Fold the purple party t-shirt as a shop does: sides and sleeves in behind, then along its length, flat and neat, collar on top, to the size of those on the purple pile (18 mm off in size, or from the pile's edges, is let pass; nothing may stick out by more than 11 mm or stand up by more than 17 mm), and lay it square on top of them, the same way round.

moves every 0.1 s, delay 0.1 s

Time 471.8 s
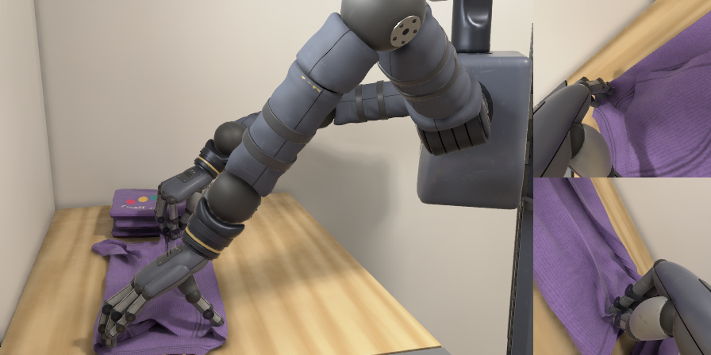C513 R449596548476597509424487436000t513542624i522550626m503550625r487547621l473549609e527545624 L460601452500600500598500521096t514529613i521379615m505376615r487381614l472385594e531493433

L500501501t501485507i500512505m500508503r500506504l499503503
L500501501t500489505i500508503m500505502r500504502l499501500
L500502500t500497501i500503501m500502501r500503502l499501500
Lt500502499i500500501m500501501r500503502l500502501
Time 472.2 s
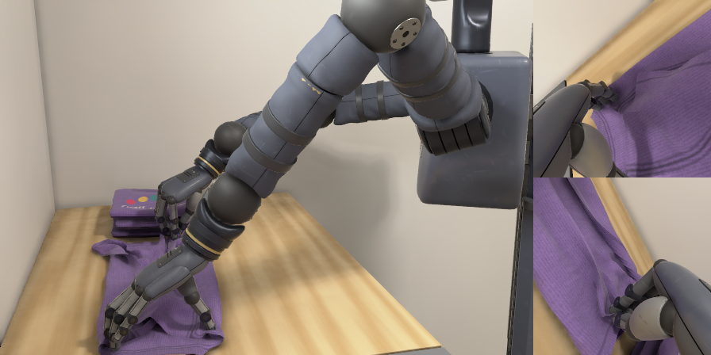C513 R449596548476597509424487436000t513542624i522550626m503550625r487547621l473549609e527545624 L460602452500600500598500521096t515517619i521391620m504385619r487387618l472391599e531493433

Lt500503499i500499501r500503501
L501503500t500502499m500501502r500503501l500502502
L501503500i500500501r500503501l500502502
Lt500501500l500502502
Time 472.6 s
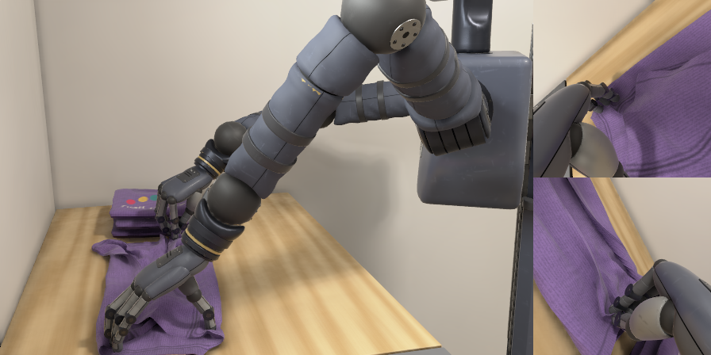C513 R450596548476597509424487436000t513542624i522550626m503550625r487547621l473549609e527545624 L460602452500600500598500521096t515520618i521390621m504386620r488391620l472393600e531494433

Lt500501500m500502502r500502501l500502502
hold
L501504500i500501500m500502501r500502501
Lm500502501
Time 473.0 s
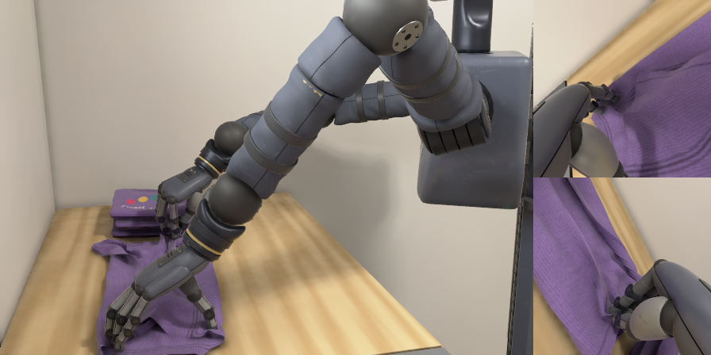C513 R450596548476597509424487436000t513542624i522550626m503550625r487547621l473549609e527545624 L460602452499600500598501521096t515521618i521390622m504386621r488393621l472396603e532494432

Ll500499500
hold
hold
hold
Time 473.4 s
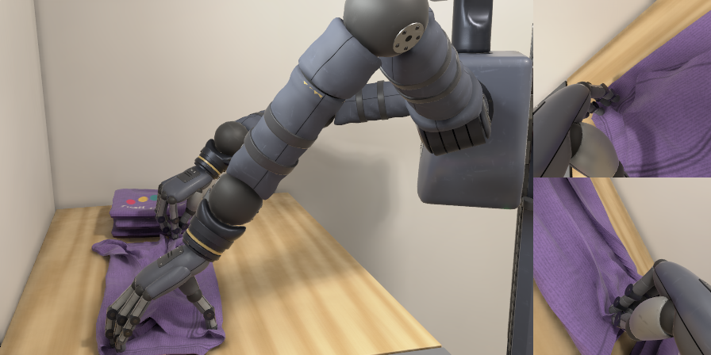C513 R450596548476597509424487436000t513542624i522550626m503550625r487547621l473549609e527545624 L460602452499600500598501521096t515521618i520390621m504386622r488394622l472397603e532494432

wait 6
Lt500501500i501499500m500501500r500499499l500498499
L501504499500500501500t500506498i501493496m500495496r500492495l499491494
L501504499500500502500t502511493i500487491m500488491r500482488l499487490
Lt501510493i500485489m500488491r500480486l499487488
L501502500500500501500t499506492m500491493
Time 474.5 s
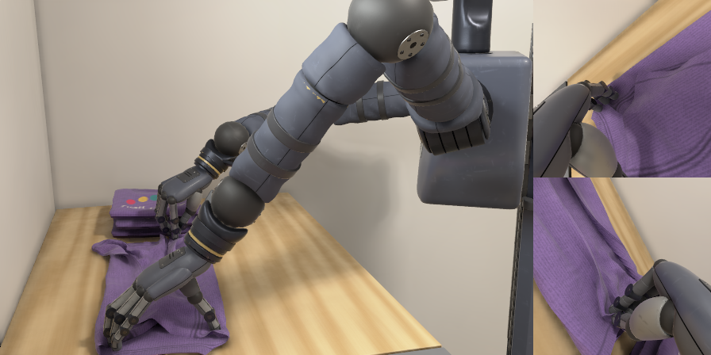C513 R450596548476597509424487436000t513542624i522550626m503550625r487547621l473549609e527545624 L460602452497600500598503521096t515528615i521383617m504381617r488385616l471388597e533496430

Lt498503494i500495496r500494496
Lt499501495l499496496
Lt501500500i500499499
Ll499496496
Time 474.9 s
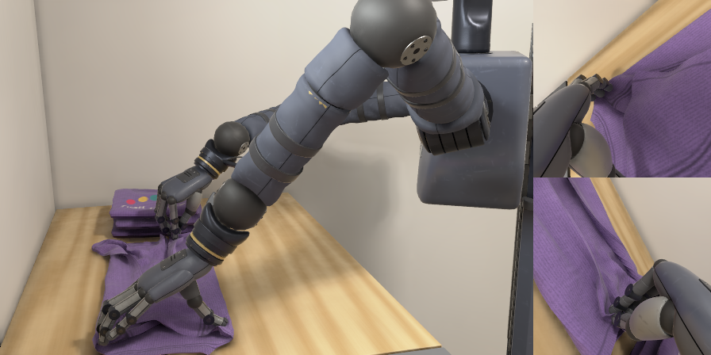C513 R449596548476597509424487436000t513542624i522550626m503550625r487547621l473549609e527545624 L460603452496600500598504521096t514534607i521373610m504372610r487371607l471382591e534497429

L500502500t501502499r500502501
L500503500t500499501i500502501m500501500r500506505l501503503
L500503500t500496503i500504502m500502501
L500502500i500503502
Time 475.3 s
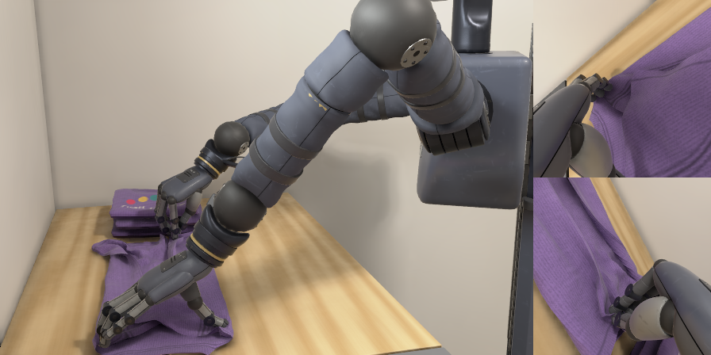C513 R449596548476597509424487436000t513542624i522550626m503550625r487547621l473549609e527545624 L460604452496600500598504521096t515535607i521373609m504372610r488374608l470379588e533498429

hold
L500501500
Lt500498502r500501500
Lt500499501
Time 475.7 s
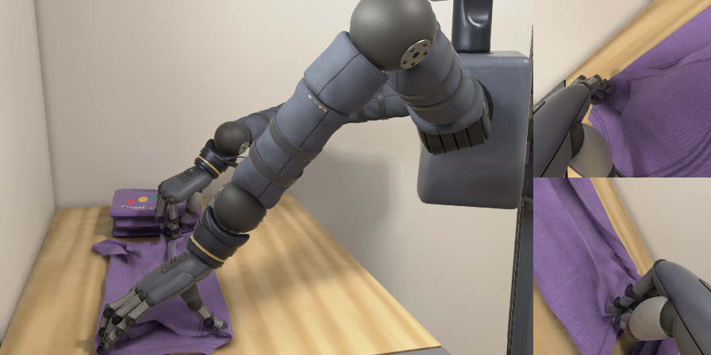C513 R450596548476597509424487436000t513542624i522550626m503550625r487547621l473549609e527545624 L460604452497600500598503521096t515533609i521376611m504374611r488378612l471382591e533498429

L500501499r500501501
L500502498l500501501
L500502497t500500501i500499500
L501502496t500501500
L502502495t499500500
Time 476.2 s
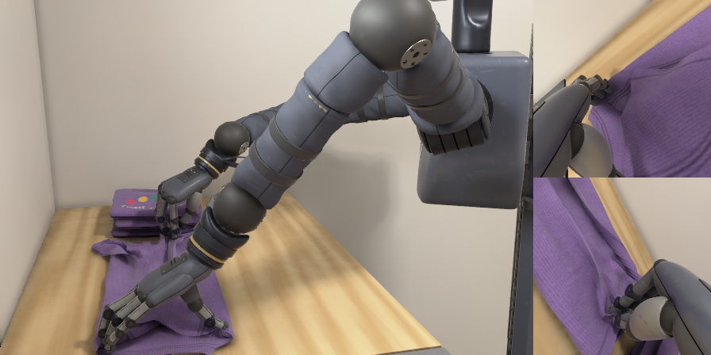C513 R450596548476597509424487436000t513542624i522550626m503550625r487547621l473549609e527545624 L460604451497600500598503521096t516534608i521375611m504374611r488379613l471382592e533498429

L502503494m500501501r500501501l501501501
L502503494t499498501
L503502493
L503502493
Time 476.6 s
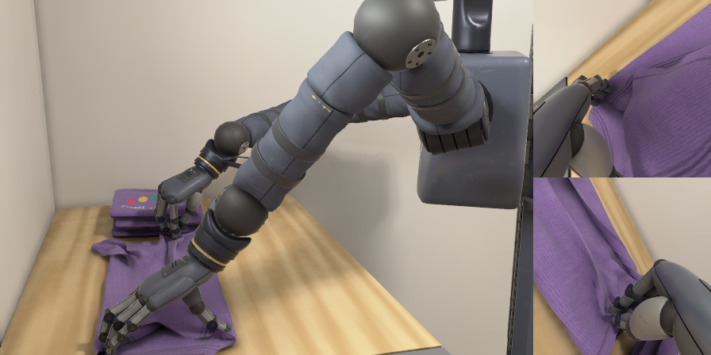C513 R450596549476597509424487436000t513542624i522550626m503550625r487547621l473549609e527545624 L461604449497600500598503521096t516535607i521375611m504374612r488379613l472383593e534498428

L502503493
L502503493
L502503494
L502503494
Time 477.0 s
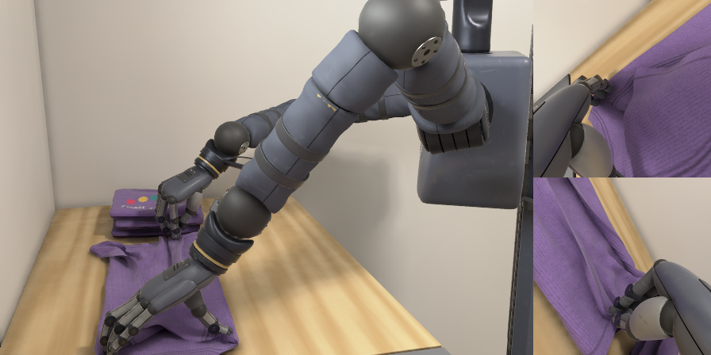C513 R450596549476597509424487436000t513542624i522550626m503550625r487547621l473549609e527545624 L462604447497600500598503521096t516535607i521375611m504374612r488379613l472383593e535498428

L502503495
Lt499498501
L501504498
hold
L501503498
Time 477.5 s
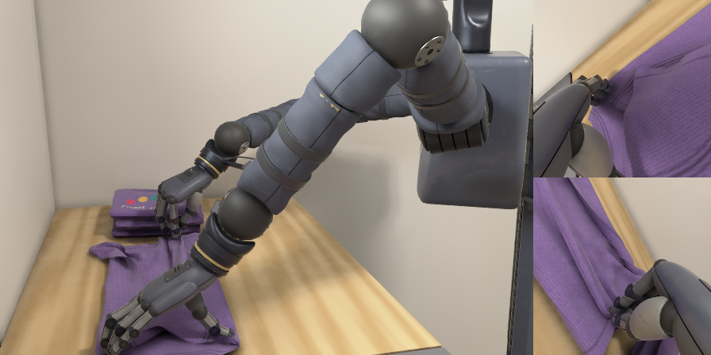C513 R450596549476597509424487436000t513542624i522550626m503550625r487547621l473549609e527545624 L462605446497600500598503521096t516535607i521375611m504374612r488379613l472383593e536498428

Lt499498502
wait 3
Rt505529485i497482492m502493496r500501500l499501500 L500500499
Rt503514493i499497498m501501498r500508501l498507501 L501495499
Rt502494499i499509500m501511500r500512500l499513501 L501490499
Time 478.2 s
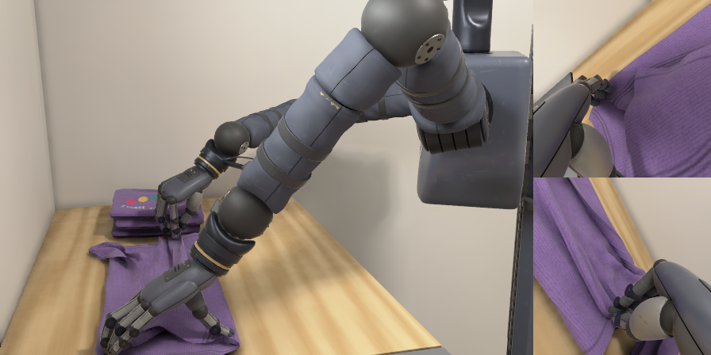C513 R450596548476597509424487436000t514542624i522550626m503550625r487548621l472550609e527545624 L462604446497600500598503521096t516535608i521375611m504374612r488379613l472383593e536497428

Rt501486501i499515501m501511500r500513500l500516500 L500485500
Rt503484501i499515499m501513500r500508499l501510499 L500482500
Rt501490501m500508500r500508500l501506499 L500481501t500501500i500498498m500497498r500493494l498494493
Rt500497500i500503499m500503500r500505500l501503500 L499483502
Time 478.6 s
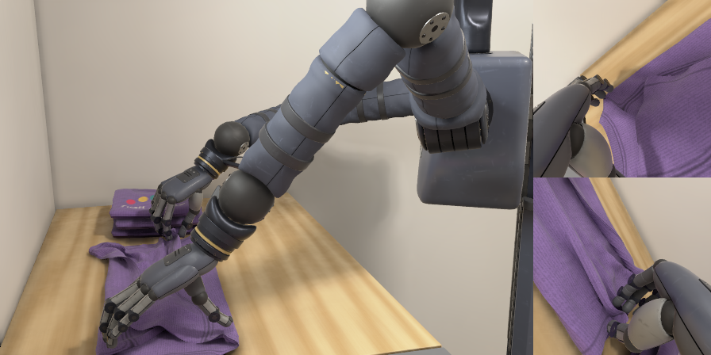C513 R449596548476597509424487436021t515528624i521565626m504565625r487562621l472566609e527545624 L463598445496600500598504521096t515534609i521375611m504375612r488379613l472383592e538492430

L500490502r500494494l498495494
Ri500499500l500501500 Ll500499499
hold
L500500500
Lt500499501i500501502
